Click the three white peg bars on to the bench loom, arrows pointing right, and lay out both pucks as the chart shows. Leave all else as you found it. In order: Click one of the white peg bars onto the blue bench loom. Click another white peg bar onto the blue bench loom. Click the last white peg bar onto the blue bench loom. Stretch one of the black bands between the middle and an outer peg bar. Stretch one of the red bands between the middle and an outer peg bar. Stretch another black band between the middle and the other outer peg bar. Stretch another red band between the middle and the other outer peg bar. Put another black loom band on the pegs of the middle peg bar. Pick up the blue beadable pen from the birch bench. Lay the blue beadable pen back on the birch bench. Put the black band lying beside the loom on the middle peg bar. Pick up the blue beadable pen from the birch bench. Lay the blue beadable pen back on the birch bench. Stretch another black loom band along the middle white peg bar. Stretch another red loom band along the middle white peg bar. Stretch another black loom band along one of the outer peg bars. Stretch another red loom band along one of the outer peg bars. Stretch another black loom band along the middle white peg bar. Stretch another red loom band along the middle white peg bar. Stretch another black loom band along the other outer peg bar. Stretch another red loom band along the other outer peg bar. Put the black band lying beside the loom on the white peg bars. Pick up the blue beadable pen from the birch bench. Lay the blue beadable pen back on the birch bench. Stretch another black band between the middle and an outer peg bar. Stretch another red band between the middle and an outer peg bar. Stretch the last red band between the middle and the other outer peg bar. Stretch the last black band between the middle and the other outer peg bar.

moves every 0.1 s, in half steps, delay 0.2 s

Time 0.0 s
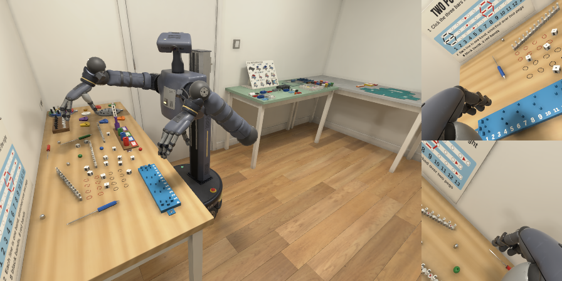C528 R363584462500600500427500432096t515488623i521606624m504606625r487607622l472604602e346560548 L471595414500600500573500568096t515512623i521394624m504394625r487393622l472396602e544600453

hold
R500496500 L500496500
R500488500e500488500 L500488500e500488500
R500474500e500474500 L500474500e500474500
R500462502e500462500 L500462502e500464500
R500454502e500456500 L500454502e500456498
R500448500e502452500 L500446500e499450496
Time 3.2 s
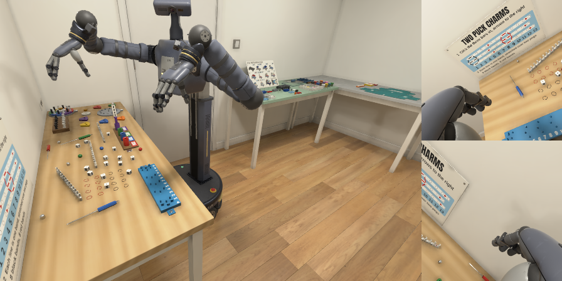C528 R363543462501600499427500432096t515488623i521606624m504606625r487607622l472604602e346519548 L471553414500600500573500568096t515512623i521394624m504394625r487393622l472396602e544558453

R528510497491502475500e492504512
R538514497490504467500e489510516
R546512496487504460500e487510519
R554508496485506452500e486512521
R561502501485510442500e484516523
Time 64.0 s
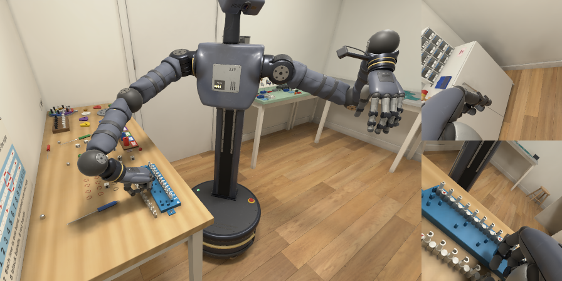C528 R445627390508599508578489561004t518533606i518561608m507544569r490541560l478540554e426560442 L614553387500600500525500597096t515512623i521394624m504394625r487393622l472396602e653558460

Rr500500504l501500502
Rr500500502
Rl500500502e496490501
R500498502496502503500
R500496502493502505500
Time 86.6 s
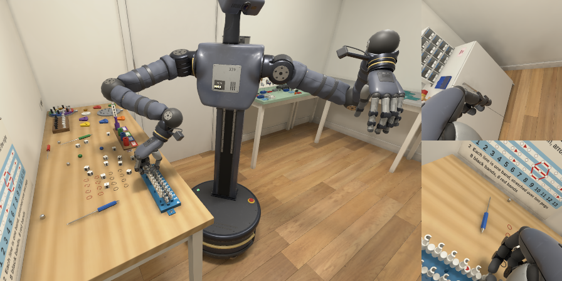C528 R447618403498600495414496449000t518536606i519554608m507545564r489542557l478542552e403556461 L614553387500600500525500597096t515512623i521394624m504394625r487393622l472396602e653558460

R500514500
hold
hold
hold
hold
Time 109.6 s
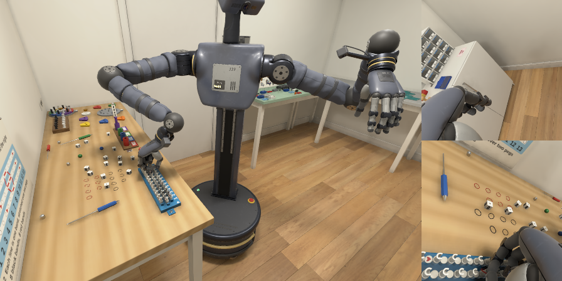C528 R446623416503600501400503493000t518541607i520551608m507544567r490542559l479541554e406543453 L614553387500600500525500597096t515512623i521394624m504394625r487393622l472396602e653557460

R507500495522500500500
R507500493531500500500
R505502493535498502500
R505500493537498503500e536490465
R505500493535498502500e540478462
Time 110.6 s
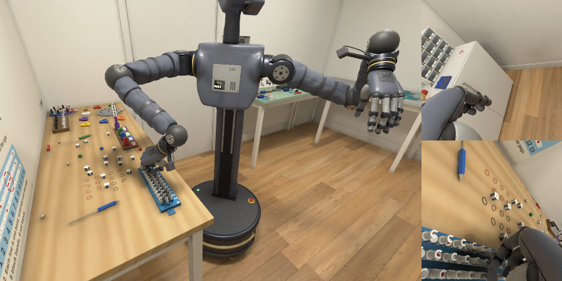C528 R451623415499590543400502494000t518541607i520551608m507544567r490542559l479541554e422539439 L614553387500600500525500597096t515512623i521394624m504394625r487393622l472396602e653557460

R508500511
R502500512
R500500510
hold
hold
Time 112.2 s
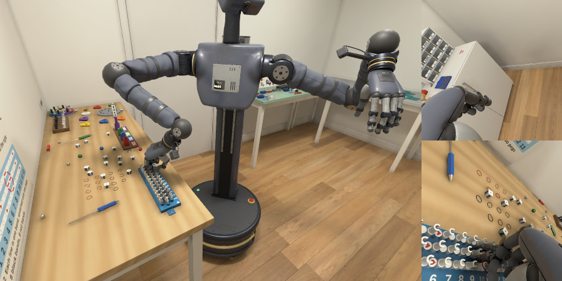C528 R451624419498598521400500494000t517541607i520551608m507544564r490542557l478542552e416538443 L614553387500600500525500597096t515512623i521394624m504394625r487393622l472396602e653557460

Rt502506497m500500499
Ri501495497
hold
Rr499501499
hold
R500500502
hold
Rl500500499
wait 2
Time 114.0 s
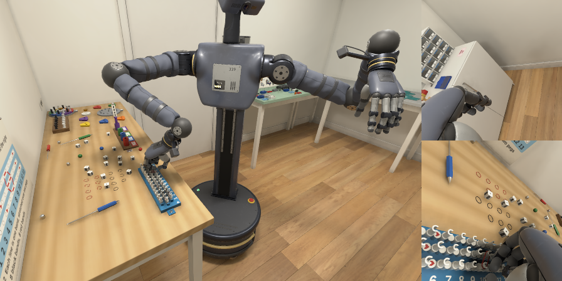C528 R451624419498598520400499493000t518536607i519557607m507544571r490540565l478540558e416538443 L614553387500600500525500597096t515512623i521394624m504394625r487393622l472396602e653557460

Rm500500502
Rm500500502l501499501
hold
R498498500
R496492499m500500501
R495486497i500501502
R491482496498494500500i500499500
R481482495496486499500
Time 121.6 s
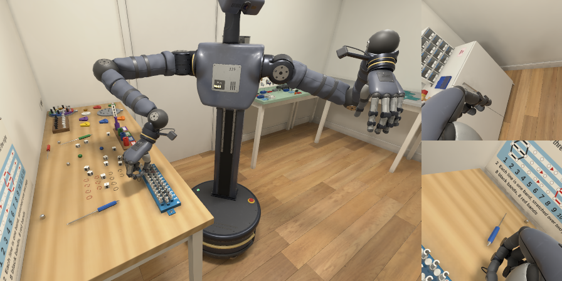C528 R441618398498600497435496424000t518541607i520551608m507544567r490542560l479541554e399538462 L613553387500600500525500597096t515512623i521394624m504394625r487393622l472396602e653558460

R567496443514478489500
R551506456511482492500
R533516472507488493500
R516522487503494495500
R504524499
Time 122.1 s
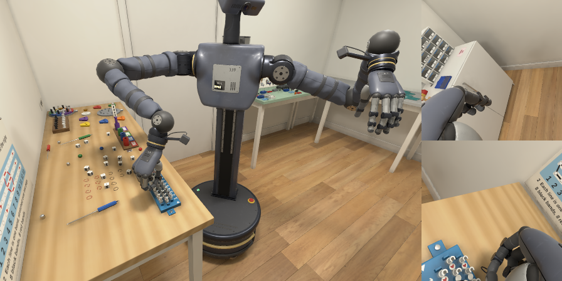C528 R458618384506599511452512413000t518541607i520551608m507544567r490542560l479541554e410537448 L614553387500600500525500597096t515512623i521394624m504394625r487393622l472396602e653558460

R503520506
R503514508
R506508509
R506504511500500502500
R508502511503500508500
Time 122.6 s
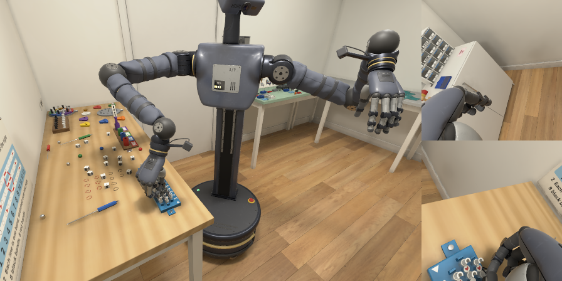C528 R460623384507599512453514413000t518541607i520551608m507544567r490542560l479541554e411540448 L614553387500600500525500597096t515512623i521394624m504394625r487393622l472396602e653558460

R509502506507498517500
R509502502511496526500e544488461
R510502500514496532500e555488455
R510502500515496536500e563492454
R509502502513496536500e563498458
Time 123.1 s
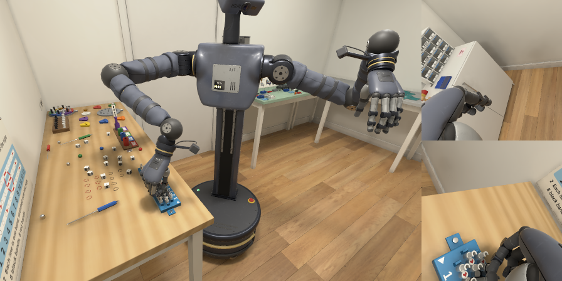C528 R462623386492598517453512412000t518541607i520551608m507544567r490542560l479541554e419538441 L613553387500600500525500597096t515512623i521394624m504394625r487393622l472396602e653558460

R509502504510496533500e557498465
R510502508505498526500
R511500514497500517500
R508500521492500510500
R501500518493500505500
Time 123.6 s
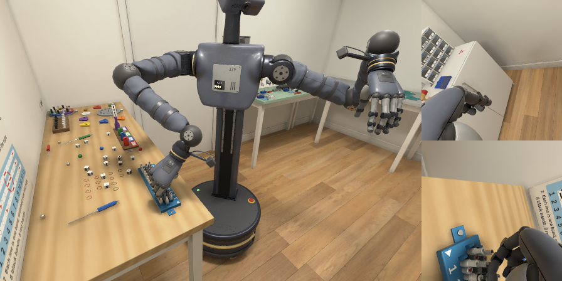C528 R463623387465591524453505412000t518541607i520551608m507544567r490542560l479541554e431538433 L614553387500600500525500597096t515512623i521394624m504394625r487393622l472396602e653558460

R497500515496500503500
R492502510
R493502505
R494502503
hold
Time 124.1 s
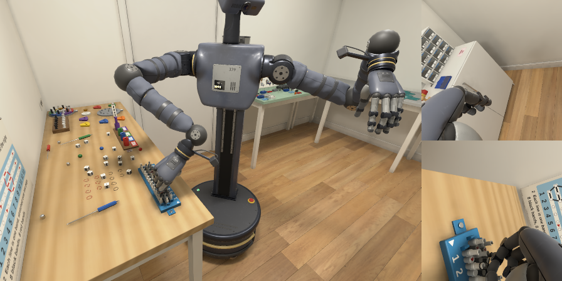C528 R463623390462590520453500412000t517541606i520551608m507544567r490542560l479541554e431538434 L614553387500600500525500597096t515512623i521394624m504394625r487393622l472396602e653558460

hold
R494502503t501504498i501495497
R491502504t501505498m500500499r500500499l500500499
R488504502497500492500m500500498r500500498l500500498
R486504501491500485500m500500497r500501498
R488504500488500478500r500501498
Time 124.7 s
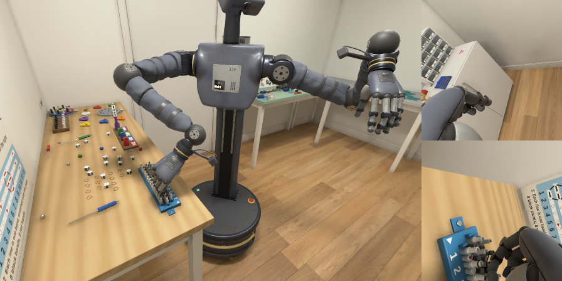C528 R462623391462590520453500412000t517542606i520551608m507544567r490542559l479541554e429537435 L614553387500600500525500597096t515512623i521394624m504394625r487393622l472396602e653558460

R490504500487500474500m500501498l500501499
R493504497488500478500
R495502497491500483500e473496519
hold
hold
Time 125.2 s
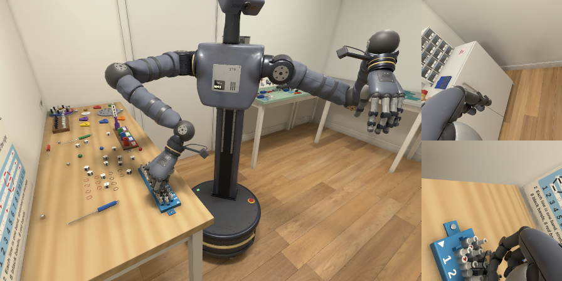C528 R461624390480597510452499412000t517542606i520551608m507545564r490543557l478542552e419538441 L613553387500600500525500597096t515512623i521394624m504394625r487393622l472396602e653558460

Rt501504498i500495497
hold
hold
Rt501502499i500497498m500499503r500499502l501500501
Rt501498500i499502499m500500506r500498504l500499503
Rt501495500i499506499m500498508r500498507l501497505
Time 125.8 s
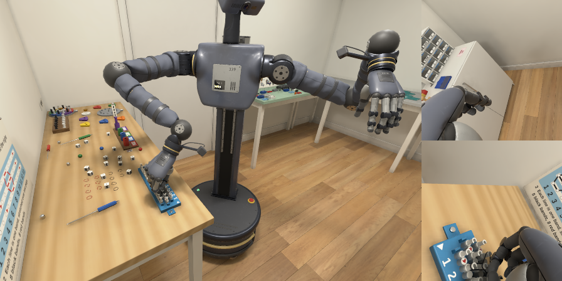C528 R461624390482598509453500412000t517541606i520551608m507545564r490543557l478542552e418537441 L614553387500600500525500597096t515512623i521394624m504394625r487393622l472396602e653558460

Ri499506500m500499507r500499506l501498506
Rt500496501r500500504l500499504
Rm500500502
Rt500498501m500500501r500500501l500500501
Ri500502500
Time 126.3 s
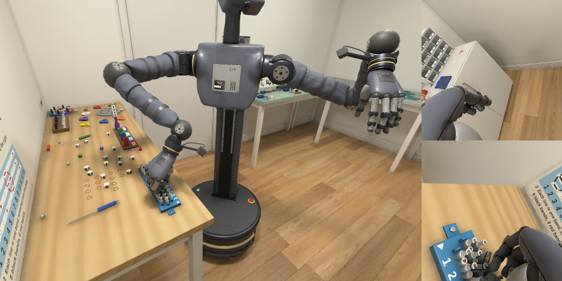C528 R461624390482598509453499412000t518536606i519557607m507543574r490540565l479539559e418537441 L614553387500600500525500597096t515512623i521394624m504394625r487393622l472396602e653558460

hold
R500496498l500500501
R497488496500500498500i499501501
R493482497
R474482501498504498500t500501500i500499500
R448484507496506499500
R423488514493508497500e446486549
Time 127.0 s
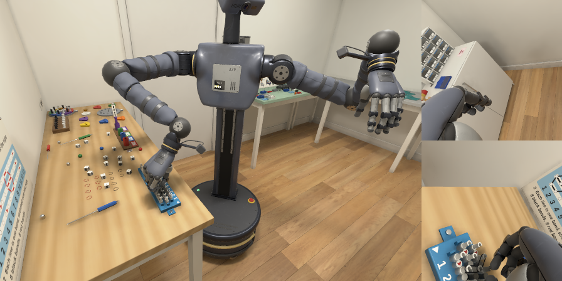C528 R458621389483598508452499412000t518536607i518559608m507543574r490540566l479539560e416536443 L614553387500600500525500597096t515512623i521394624m504394625r487393622l472396602e653558460

R404494518493510495500e438488562
R400502518493510493500e439492566
R406508517493510495500
R411514516493510495500
R415518514493508495500
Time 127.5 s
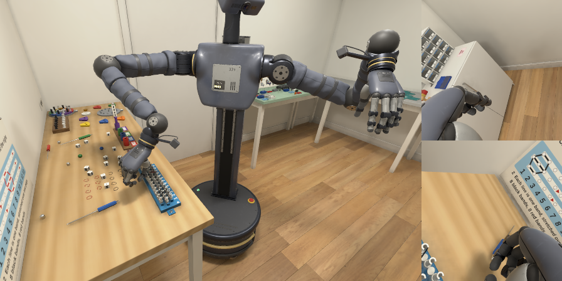C528 R435620393488599504444496417000t518536606i518558608m507543574r490540566l479539560e401533459 L613553387500600500525500597096t515512623i521394624m504394625r487393622l472396602e653558460

R415520512493508495500e469504552
R417520511493508497500
R417518511495508497500
R417520513495508495500
R417520513493510495500
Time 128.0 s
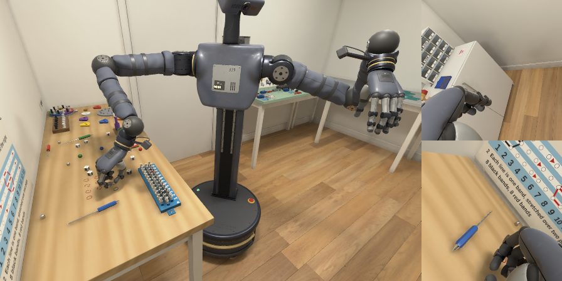C528 R413625396492600499438494422000t518536606i518558608m507543574r490540566l479539560e393536473 L614553387500600500525500597096t515512623i521394624m504394625r487393622l472396602e653558460

R421518512493508497500
R439514509495506497500e488516537
R458508506495504497500e494510521
R480506504e498502509
Re500500500
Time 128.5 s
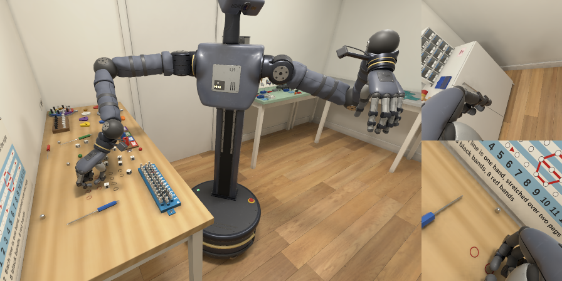C528 R395629398496600495433493426000t518536606i518558608m507543574r490540566l479539560e389539483 L613553387500600500525500597096t515512623i521394624m504394625r487393622l472396602e653558460

R500500500
hold
R500500500
R500504498
R500510498
R500514498502500502500
R500516498
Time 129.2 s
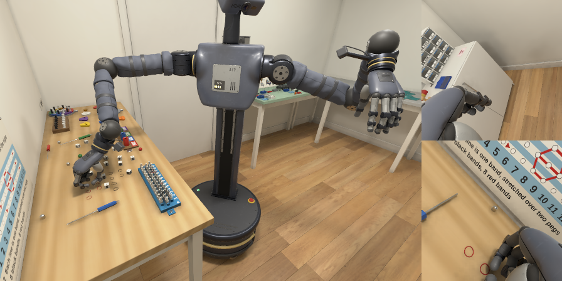C528 R394630398496600494433493426000t518536606i518558608m507543574r490540566l479539560e389539483 L614553387500600500525500597096t515512623i521394624m504394625r487393622l472396602e653558460

R500516498
R500514500
R500510500
R500506500
hold
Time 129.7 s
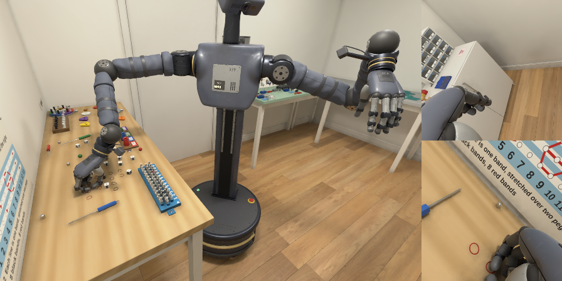C528 R394634398495600495433493426000t518536606i518558608m507543574r490540566l479539560e390541481 L614553387500600500525500597096t515512623i521394624m504394625r487393622l472396602e653558460

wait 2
R498500500t500502500i501496500
Rt500503500i501495500
Ri500495500
Rt500503501i500495500
Rt500503500i500496499
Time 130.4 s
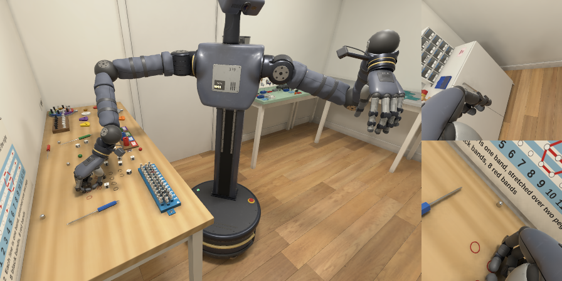C528 R394634398495600495433493426000t518539606i519554608m507543574r490540566l479539560e390541481 L614553387500600500525500597096t515512623i521394624m504394625r487393622l472396602e653558460

Rt500504500i501495499
Rt500504500
Rt500505500
Rt500501499i500498499
Rt500504497i500495497m500500499r500500499l500500498
Rt501505496i501494496m500500497r500500497l501500497
R500502500
Rm500500497r500500497l501500497
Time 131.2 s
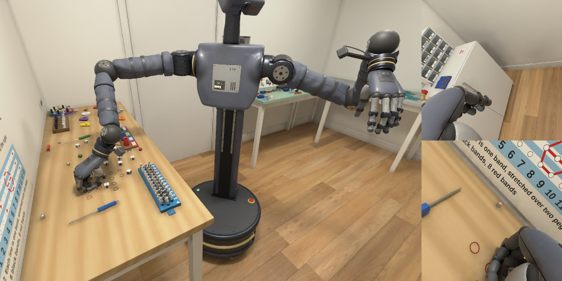C528 R394634398495600495433493426000t517541607i519551608m507543573r490540565l479539559e390541481 L614553387500600500525500597096t515512623i521394624m504394625r487393622l472396602e653558460

Rm500500497r500500497
Ri501495497m500500497l500500498
Rm500500497r499500497l500500498
R500498500t500505497m500500497r499501498l500501498
R500492500t500504498m500501498
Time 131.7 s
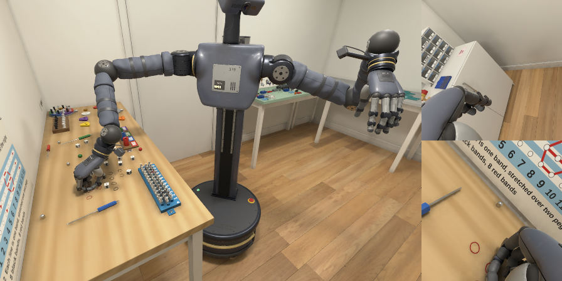C528 R394634398495600495433493426000t518541607i519551608m507543568r490540560l479539555e390541481 L614553387500600500525500597096t515512623i521394624m504394625r487393622l472396602e653558460

R500478498r500502499l500501499
R500464500i501496498r500501500
R500452502
R500442500m500500501l500500501
R500446500
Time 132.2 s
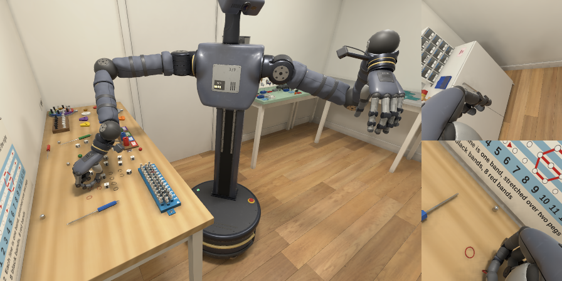C528 R394627398495600495433493426000t518541607i519551608m507544566r490542559l478541553e389538483 L614553387500600500525500597096t515512623i521394624m504394625r487393622l472396602e653558460

R500458500r500500501
R500476500
hold
hold
hold
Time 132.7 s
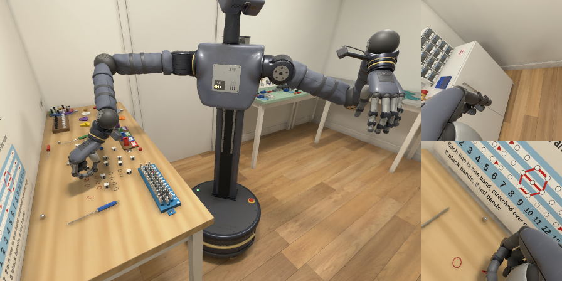C528 R394618398495600495433493426000t518541607i520551608m507544567r490542560l478541554e388535487 L614553387500600500525500597096t515512623i521394624m504394625r487393622l472396602e653558460

R519500505500498500500
R541498511500494500500m500500501e500492498
R564498517500490500500
R581496520498488500500
R589498522500488500500
R591498522500486500500
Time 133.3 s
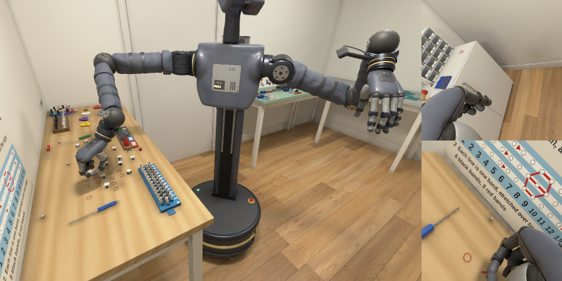C528 R404618400495600495437493423000t518541607i520551608m507544567r490542560l478541554e388535486 L614553387500600500525500597096t515512623i521394624m504394625r487393622l472396602e653558460

R591498522500486500500e506500477
R590498524500486500500
R590496524500486500500
R588498523500488500500
R570506518498490500500
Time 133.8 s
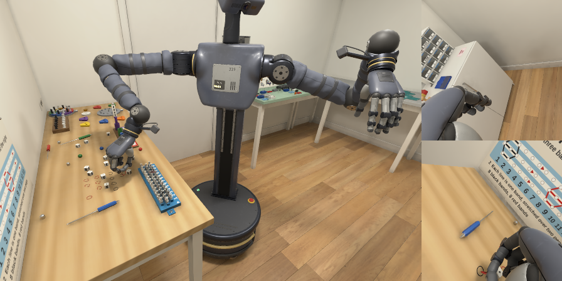C528 R428617407495600493447492416000t518541607i520551608m507544568r490542560l478541554e390536480 L614553387500600500525500597096t515512623i521394624m504394625r487393622l472396602e653558460

R549516513500492500500e515514469
R526524507e510510478
R509526504e506512489
R503522506e501508496
R503514508
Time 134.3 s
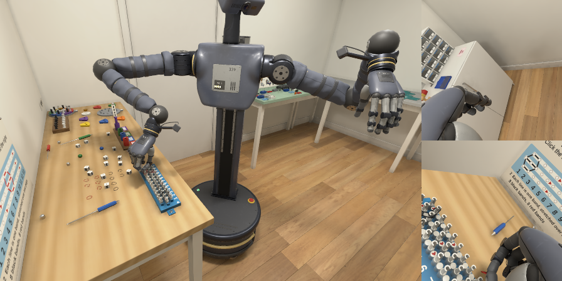C528 R442620410495600493453491412000t518541607i520551608m507544568r490542560l478541554e393540473 L614553387500600500525500597096t515512623i521394624m504394625r487393622l472396602e653558460

R504508509
R506504511
R508502509503500506500
R507500507510500512500
R509500502518502521500
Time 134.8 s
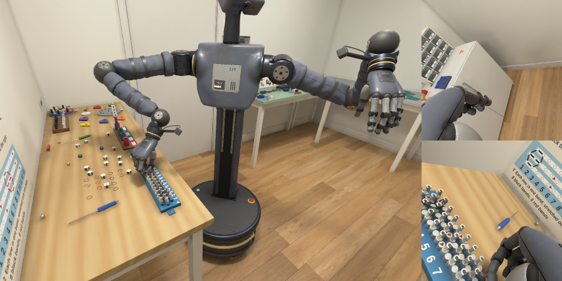C528 R443623413495600493453491412000t518541607i520551608m507544568r490542560l478541554e394541472 L614553387500600500525500597096t515512623i521394624m504394625r487393622l472396602e653558460

R508500499521502527500
R510500498524500530500
R508500501526502532500e548496430
R509500502523502528500l501500501e548498438
R509502506518502521500e538500454
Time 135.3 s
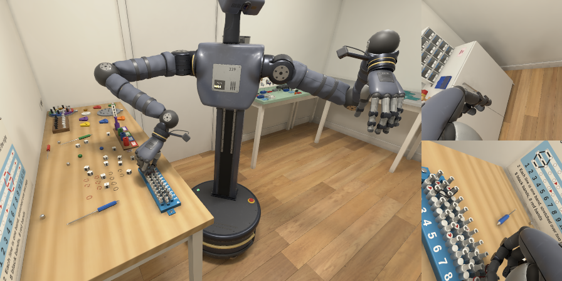C528 R444623414476597508453496412000t518541607i520551609m507544568r490542560l478541554e400541461 L614553387500600500525500597096t515512623i521394624m504394625r487393622l472396602e653558460

R510502512510500512500r500500501
R508500519t500503498
R501500518
R496500513
R494500509
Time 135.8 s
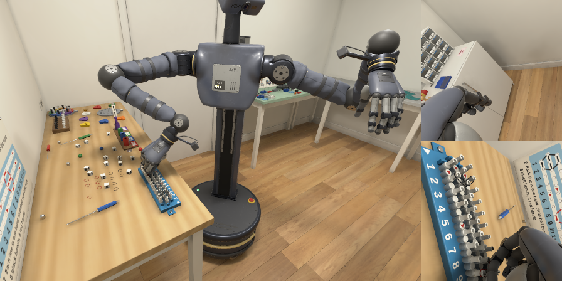C528 R446623417461590521453500412000t518541607i520551609m507544568r490542561l479541555e408541451 L614553387500600500525500597096t515512623i521394624m504394625r487393622l472396602e653558460

R493500507
R495502505
R496502503
hold
Rt500504498r500500499
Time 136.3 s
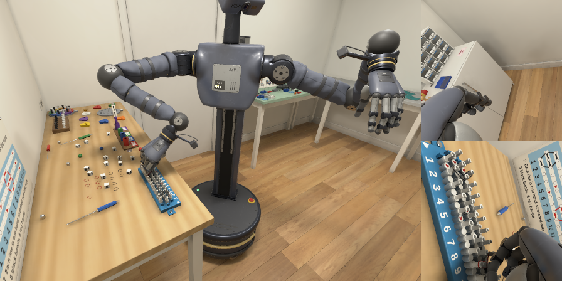C528 R445623418461590520453500412000t518541607i520551608m507544568r490542561l479541555e407541452 L614553387500600500525500597096t515512623i521394624m504394625r487393622l472396602e653558460

Ri500495497
R496502503t501505497m500500499r500500498l500500498
R492502503m500500498r500500498
R490504502497500492500m500500497r500501498
R488504500491500485500r500501498l500501498
R488504500488500478500i501495497
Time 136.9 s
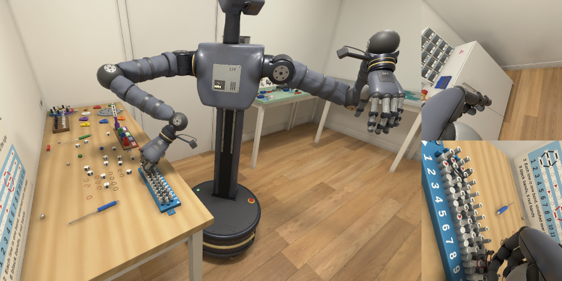C528 R444623418463591520453500412000t517541606i519551608m507544566r490542558l479541553e405541454 L614553387500600500525500597096t515512623i521394624m504394625r487393622l472396602e653558460

R490502500485500474500
R494500499488500478500m500501499e473494542
R496500499491500483500
hold
hold
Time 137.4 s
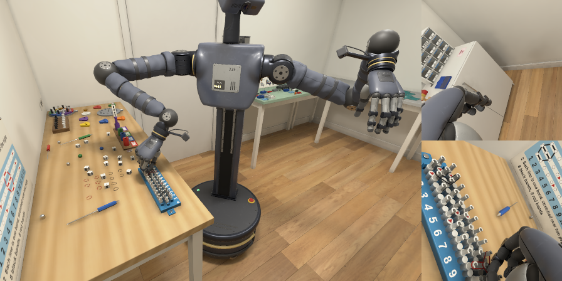C528 R443623418481598510453500412000t517541606i519551608m507545564r490543557l478542552e397540465 L614553387500600500525500597096t515512623i521394624m504394625r487393622l472396602e653558460

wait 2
Rt501504498i501497498m499499501l500500501
Rt500500499i500501499m499501503r500499504
Rt500497500i499506500m500500506l500499504
Rt500495500i499506500m500499508r500498507l501498506
Ri499505500m500498507
Ri500502500r500499504l501499503
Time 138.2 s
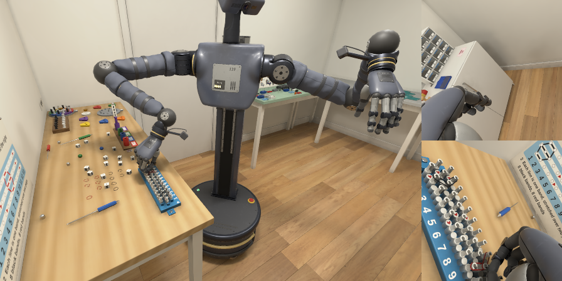C528 R442624418482598510453500412000t517540606i519555608m506545568r490541561l478541554e397540465 L614553387500600500525500597096t515512623i521394624m504394625r487393622l472396602e653558460

Rm500500502l500500502
R500502500t500498500
R500500500l500500501
Rt500499501
R500492498t500500501
R499486494t500501500
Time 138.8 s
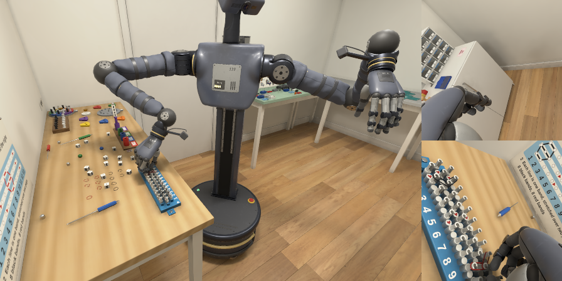C528 R443624418482598510453500412000t518535606i519558608m506544574r490540566l479539560e397540465 L614553387500600500525500597096t515512623i521394624m504394625r487393622l472396602e653558460

R490482490497496496500
R477482486497490494500
R456486480495482493500
R436492473492474489500
R428504471492470487500
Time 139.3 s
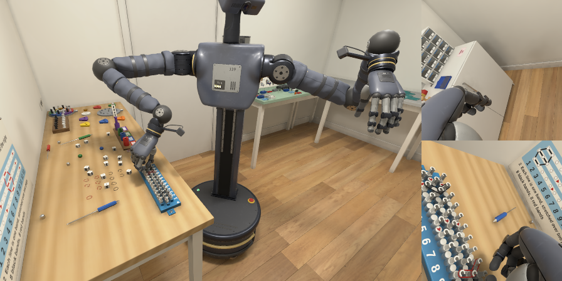C528 R438620414484599506459499409000t518536606i519558608m506544574r490540566l479539560e393537472 L614553387500600500525500597096t515512623i521394624m504394625r487393622l472396602e653558460

R429514468490470488500
R433528469490474488500
R438542471492476487500
R449542477492478491500
R463530484495484493500
